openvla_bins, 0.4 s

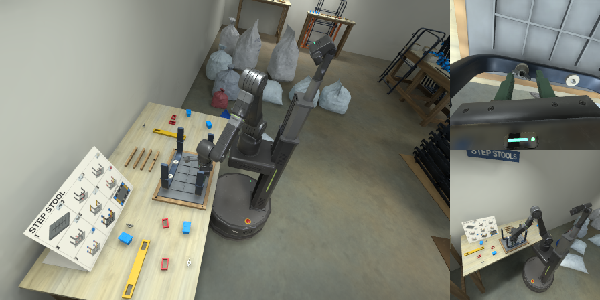R -124 153 1234, -15 71 69, -17 -71 69, 40. Base. Camera 1047, 16 -71 -68

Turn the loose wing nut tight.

108 112 140 133 105 107 92 128 128 128
